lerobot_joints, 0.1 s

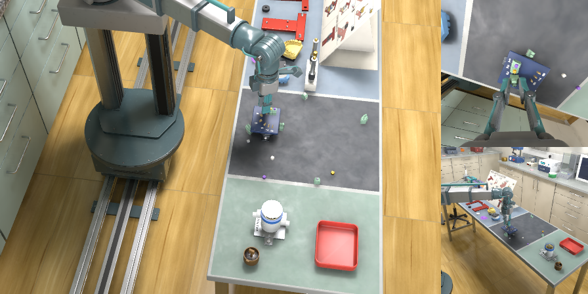R joints -58 91 115 109 0 -91 122, 411 580 940, 0 0 -100, 90 44 0, 17. Torso joints 661. Base. Camera 1635 642 2367, -59 -10 -80, -15 99 -1
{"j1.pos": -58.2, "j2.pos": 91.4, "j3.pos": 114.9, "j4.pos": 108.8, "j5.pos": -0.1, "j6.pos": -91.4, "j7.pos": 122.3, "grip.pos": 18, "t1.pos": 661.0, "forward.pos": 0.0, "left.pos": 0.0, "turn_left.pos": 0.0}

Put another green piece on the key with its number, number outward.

{"j1.pos": -58.2, "j2.pos": 90.9, "j3.pos": 114.6, "j4.pos": 108.5, "j5.pos": 0.0, "j6.pos": -91.0, "j7.pos": 123.0, "grip.pos": 16, "t1.pos": 661.0, "forward.pos": 0.0, "left.pos": 0.0, "turn_left.pos": 0.0}
